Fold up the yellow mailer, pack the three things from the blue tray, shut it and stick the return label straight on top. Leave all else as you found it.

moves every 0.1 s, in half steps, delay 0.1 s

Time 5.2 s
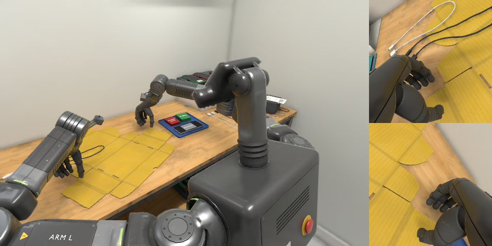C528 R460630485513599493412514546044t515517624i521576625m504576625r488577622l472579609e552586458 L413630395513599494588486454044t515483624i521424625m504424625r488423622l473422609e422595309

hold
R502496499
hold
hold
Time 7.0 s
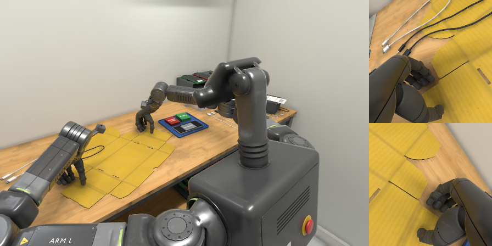C528 R460637483512599494412514546044t515517624i521576625m504576625r488577622l472579609e553589459 L414637394512599494588486454044t515483624i521424625m504424625r488423622l473422609e422598307

hold
R503498494 L508496502
R505496488 L514494504
R509496483 L518494503
R512496484 L518494499
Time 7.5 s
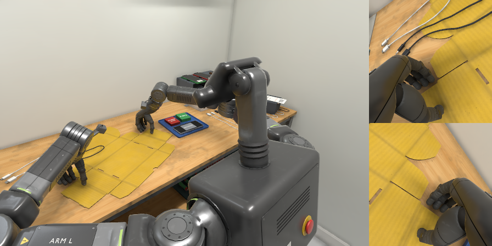C528 R460637482512599494412514546044t515517624i521576625m504576625r488577622l472579609e553589459 L415637395512599494588486454044t515483624i521424625m504424625r488423622l473422609e422598308

R515496478500502500500 L515494489500502500500
R516496472500504500500 L510496481
R520496467500506500500 L507496475500504500500
R522498466 L506498478500506500500
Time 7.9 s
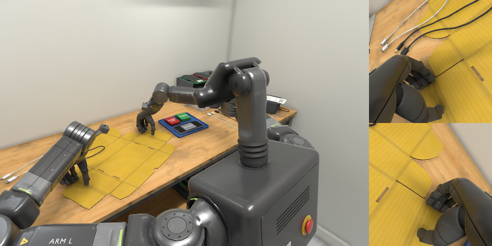C528 R462637479512599494412514546044t515517624i521577625m504576625r488577622l472579609e556588460 L417636394512599494587486454044t515483624i521424625m504424625r488423622l473422609e422598307

R518498478500504500500 L505498485
hold
R503498498
L502498499
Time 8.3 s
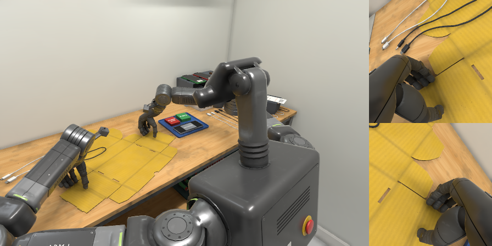C528 R465637474512599494414514549044t515517624i521576625m504577625r488577622l472579609e560587461 L418636390512599494586486451044t515483624i521424625m504423625r488423622l473422609e422598303

Le500492500
hold
L502496499
hold
